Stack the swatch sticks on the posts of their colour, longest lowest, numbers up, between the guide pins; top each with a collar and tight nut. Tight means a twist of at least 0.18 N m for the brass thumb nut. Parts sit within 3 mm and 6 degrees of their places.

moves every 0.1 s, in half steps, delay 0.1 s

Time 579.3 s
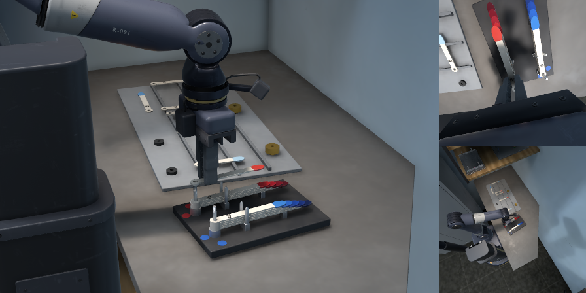C526 R497639505500600500542500409011e420550492

R500500500
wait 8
R500502500
R500504500
R500506500
R500508500
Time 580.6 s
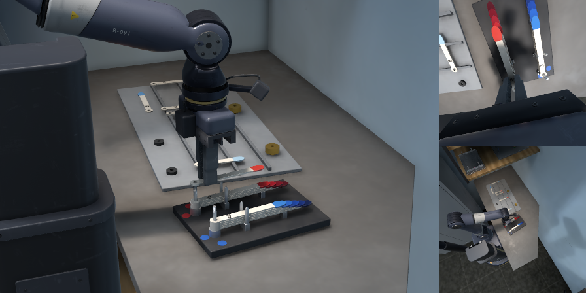C526 R497640505500600500542500409011e420549492

R500510500
R500512500
R500512502
R500512502
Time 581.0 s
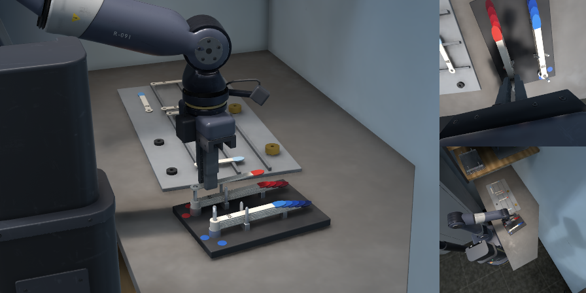C526 R497642505500600500542500409011e421549492

R500510500
R500510500
R500512500
R500512500
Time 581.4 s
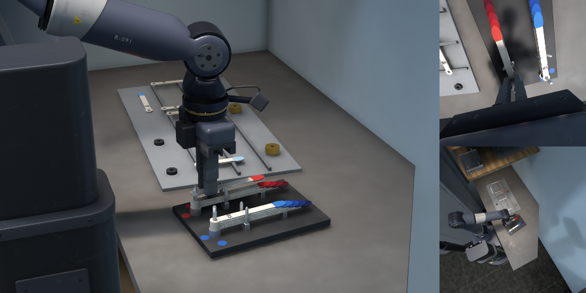C526 R497644505500600500542500409011e422549492

R500512500
R500510502
R500506502
hold
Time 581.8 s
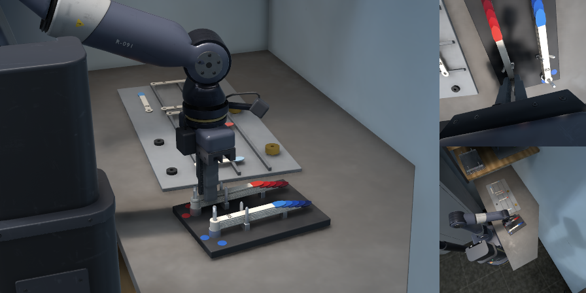C526 R497647505500600500542500409011e423549493

hold
R500500500500500502510
hold
R500500500500500500500
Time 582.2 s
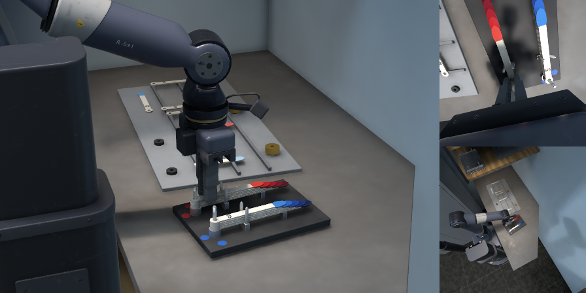C526 R497647505500600500542500409015e423549493

hold
hold
hold
R502488500
R502474500
